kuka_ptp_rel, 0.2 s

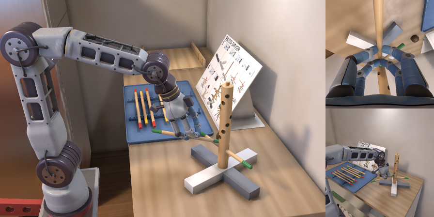R joints 12 -8 115 3 49 -77, 755 -87 141, 40 -5 -91, 42 90 14, 5, tips 18 -9 145, 18 11 145, -18 5 145, -18 -5 145. Torso joints 119. Camera 568 -958 722, 10 87 -48, 99 -13 -4

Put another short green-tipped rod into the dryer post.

PTP_REL {A1 0.81, A2 3.45, A3 -3.26, A4 0.45, A5 -0.15, A6 -1.04}
GRIP(0.0)
SET_thumb({thumb_x -0.6, thumb_y -4.6, thumb_z 3.0})
SET_index({index_x 0.0, index_y 6.7, index_z 4.1})
SET_middle({middle_x 0.0, middle_y 6.6, middle_z 5.1})
SET_ring({ring_x 0.0, ring_y -7.1, ring_z 5.1})
